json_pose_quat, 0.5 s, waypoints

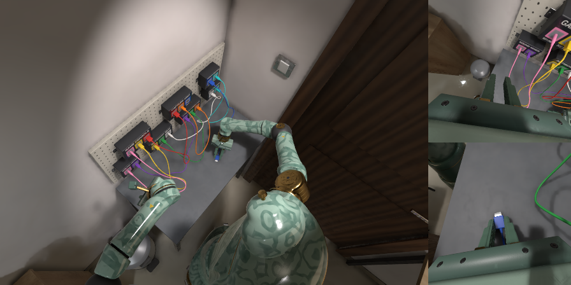R 405 -361 815, -17 48 -86, 94 35 1, 20. L 476 82 1152, 49 9 -87, 17 -99 0, 19. Base. Camera 198 195 2103, 19 -42 -89, -80 -58 11
{"right": {"position": [0.405, -0.361, 0.815], "rotation": [0.214, -0.550, -0.793, -0.152], "gripper": 0.020}, "left": {"position": [0.476, 0.082, 1.152], "rotation": [0.024, -0.963, -0.083, -0.255], "gripper": 0.019}, "base": [0.000, 0.000, 0.000]}

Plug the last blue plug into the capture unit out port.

{"right": {"position": [0.425, -0.360, 0.949], "rotation": [0.171, -0.725, -0.637, -0.199], "gripper": 0.000}, "left": {"position": [0.477, 0.081, 1.151]}}
